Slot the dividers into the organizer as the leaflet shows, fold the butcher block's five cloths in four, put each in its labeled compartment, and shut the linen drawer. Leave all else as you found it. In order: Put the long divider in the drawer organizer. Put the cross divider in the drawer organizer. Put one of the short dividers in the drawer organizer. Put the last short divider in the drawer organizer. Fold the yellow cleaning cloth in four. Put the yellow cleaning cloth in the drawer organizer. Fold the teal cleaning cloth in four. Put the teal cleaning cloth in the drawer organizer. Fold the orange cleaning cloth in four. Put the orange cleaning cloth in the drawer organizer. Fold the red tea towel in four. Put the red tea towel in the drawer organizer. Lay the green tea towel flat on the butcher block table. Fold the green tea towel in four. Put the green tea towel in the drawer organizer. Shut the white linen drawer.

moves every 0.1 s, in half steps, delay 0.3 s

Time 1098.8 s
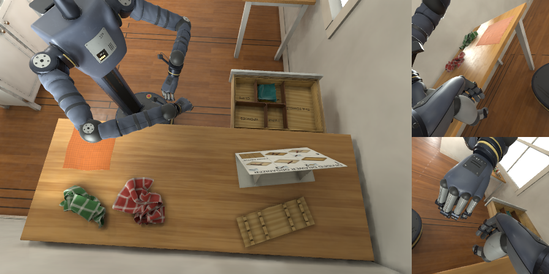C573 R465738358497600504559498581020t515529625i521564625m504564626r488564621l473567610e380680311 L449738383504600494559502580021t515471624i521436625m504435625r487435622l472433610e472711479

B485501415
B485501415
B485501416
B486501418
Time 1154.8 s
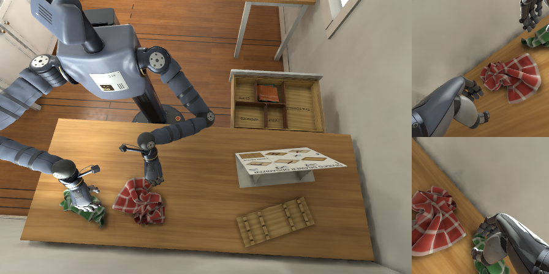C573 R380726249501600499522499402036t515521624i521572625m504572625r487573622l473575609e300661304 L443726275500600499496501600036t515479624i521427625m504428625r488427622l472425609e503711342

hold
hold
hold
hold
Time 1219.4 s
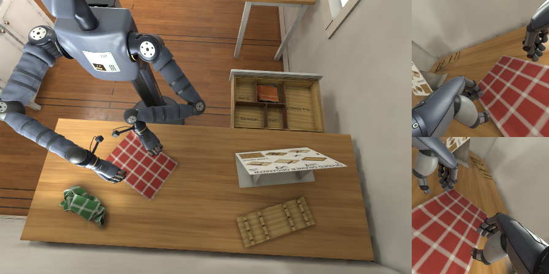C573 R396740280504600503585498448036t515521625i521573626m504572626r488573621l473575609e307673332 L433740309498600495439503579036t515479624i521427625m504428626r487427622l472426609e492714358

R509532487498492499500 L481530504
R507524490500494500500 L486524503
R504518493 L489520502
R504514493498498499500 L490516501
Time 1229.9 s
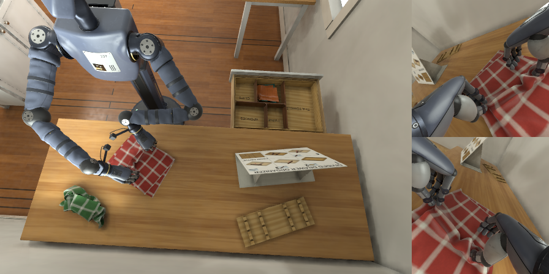C573 R406755282510598516592497460043t515517624i521576625m504576625r488577622l473579609e320690332 L426750312498600496432502573000t515464624i522452625m504453625r487453622l472451609e488708349

R483494479489508505500
R483496479489508505500
R482496481489508505500
R482498481489508505500
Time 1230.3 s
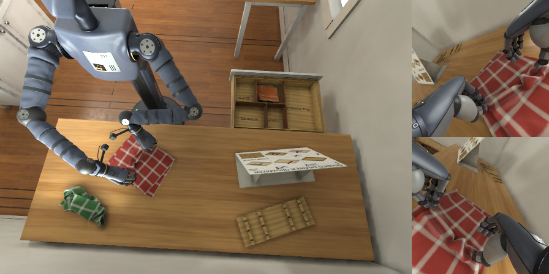C573 R404750279508599512590498457043t515517624i521576625m504576625r488577622l473579609e318686331 L426750312498600496432502573000t515464624i522452625m504453625r487453622l472451609e488708349

R487498484492506504500
R492498490496504502500
R498498496497502501500
hold
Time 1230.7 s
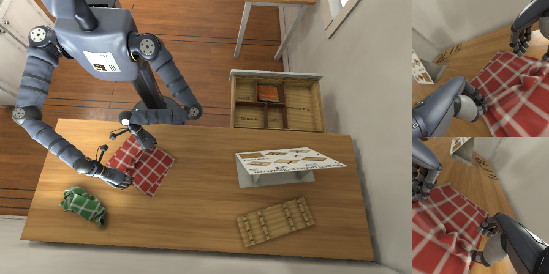C573 R400750274505600504588498452043t515517624i521576625m504576625r488577622l473579609e316683331 L426750312498600496432502573000t515464624i522452625m504453625r487453622l472451609e488708349

hold
hold
R496506495500504500500t500505500i500495500m500495500r500494500l500495500
R492510490499508502500
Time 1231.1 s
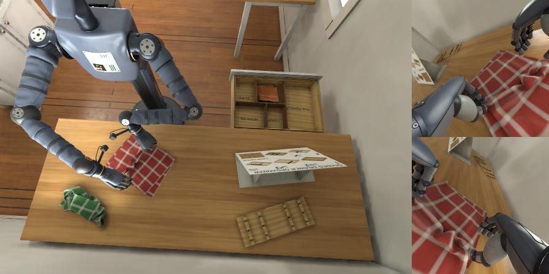C573 R399750273505600502587497451043t515517624i521576625m504576625r488577622l473579609e316682331 L426750312498600496432502573000t515464624i522452625m504453625r487453622l472451609e488708349

R493514488499510502500t500505500i500495500m500495500l500495500
R493512488499512502500t500502500i500499500m500499500l500497500
R493512488500512500500t500507498i500497499m500498499e503494499
R493512488497510501500t500501500i500499500m500499500
R496522495t500505499i500497499m500497499
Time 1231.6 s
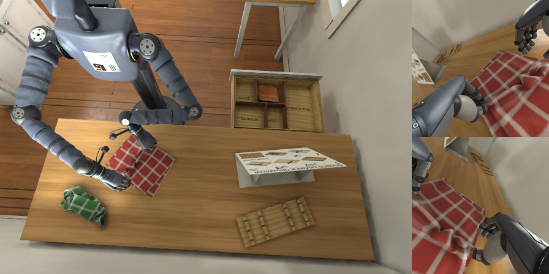C573 R398751271504600502585498447034t515522624i521571625m504571625r488571622l473574609e316683331 L426750312498600496432502573000t515464624i522452625m504453625r487453622l472451609e488708349

R502530501500502500500t500497501i500502501m500501500
R502530504t500498500i500501500m500501500
R502520504t500497501
R501512503
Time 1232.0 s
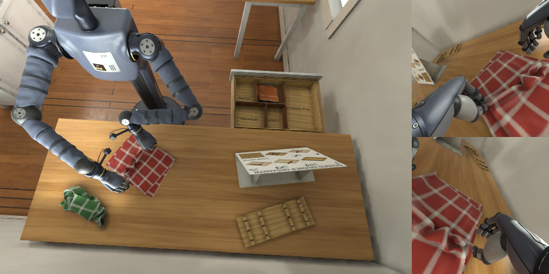C573 R397755269504600500581497441029t515525624i521569625m504569625r488571622l473572609e317683330 L426750312498600496432502573000t515464624i522452625m504453625r487453622l472451609e488708349

R501506503
hold
R500504500
hold
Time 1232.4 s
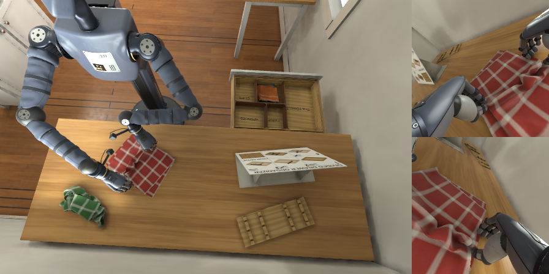C573 R398760270504600501581498441031t515524624i521570625m504570625r488571622l473572609e318686331 L426750312498600496432502573000t515464624i522452625m504453625r487453622l472451609e488708349

hold
Rt500505500i500498500m500496500r500495500l500496500
Ri500497500r500494500l500495500
Rt500506500m500495500r500494500l500495500
Rt500505500i500497500m500495500r500494500l500495500
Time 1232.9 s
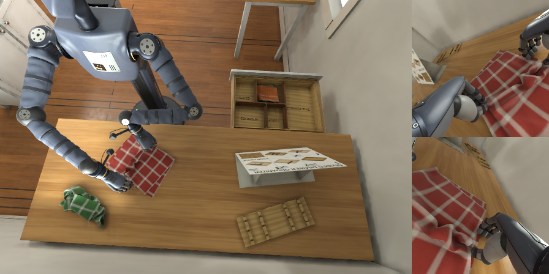C573 R398760270504600501581498441031t515524624i521570625m504570625r488571622l473572609e318686331 L426750312498600496432502573000t515464624i522452625m504453625r487453622l472451609e488708349

Rt500505500i500497500m500495500r500494500l500495500
Rt500505499i500496500m500495500r500494500l500495500
Rt500506499m500495500r500494499l500495500
Rt500505500i500496500m500495500r500494499l500495500
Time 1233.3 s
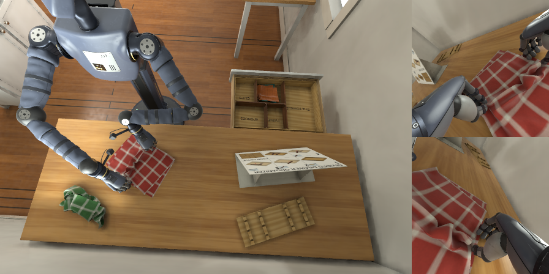C573 R398760270504600501581498441021t515529625i521567625m504564625r488563622l473566609e318686331 L426749312498600496432502573000t515464624i522452625m504453625r487453622l472451609e488708349

Ri500496500m500495500r500494500l500495500
Rt500504500i500495500m500495500l500495500
Rt500506500i500495500m500495500r500495500l500495500
Rt500506500i500495500m500495500r500494500l500495500
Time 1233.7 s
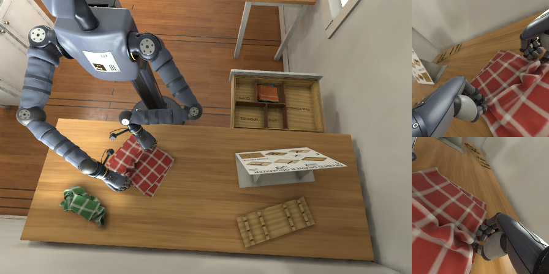C573 R398760270504600501581498441012t515533625i521564625m504558625r488555621l473559609e318686331 L426750312498600496432502573000t515464624i522452625m504453625r487453622l472451609e488708349

Rt500506500i500494500m500495500l500495500
Rt499507500i500494500m500494500l500495500
Rt499508499i500493499
Rt499508499i500492499m500496499
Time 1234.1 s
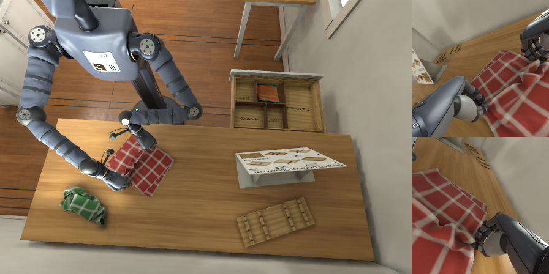C573 R398759270504600501581497441001t516538625i521558626m504552626r488548622l473553609e318686331 L426749312498600496432502573000t515464624i522452625m504453625r487453622l472451609e488708349

Ri500493499
Ri500494499
Rt500507498i499497499m500497499
Rt501512496i499495498m501496498
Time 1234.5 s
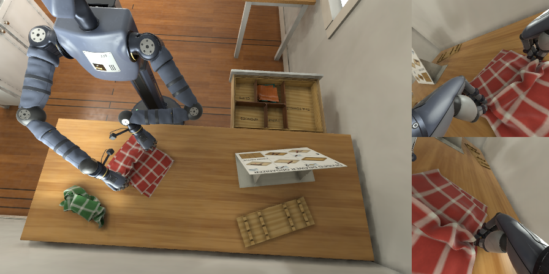C573 R398759270504600501581497441000t515543625i522553626m504548626r488547622l473549609e318686331 L426749312498600496432502573000t515464624i522452625m504453625r487453622l472451609e488708349

Rt501516495i498493497m501495498
hold
Rt502515495i499493497
hold
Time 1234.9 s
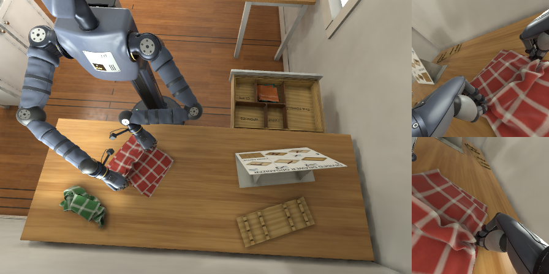C573 R398760270504600501581497441000t514544625i521551626m504547626r488547622l473549609e318686331 L426749312498600496432502573000t515464624i522452625m504453625r487453622l472451609e488708349

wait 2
R497498501t502516494
R497492501m500496497
R498486499i499492497
R500482500
